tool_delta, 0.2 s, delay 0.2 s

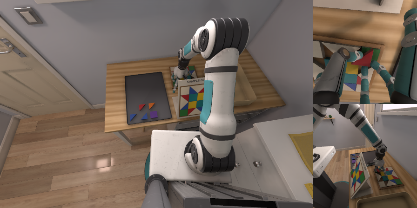R 170 769 593, 0 100 -1, -75 0 66, 27, tips 0 -21 146, 107 -35 133, 13 17 146, -13 17 147, -107 -35 134. Base. Camera 818, 0 89 46, 100 0 0

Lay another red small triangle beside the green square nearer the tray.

R474489508499499501497t500501499i500500500m500499500r501498499l500500500 B500500500
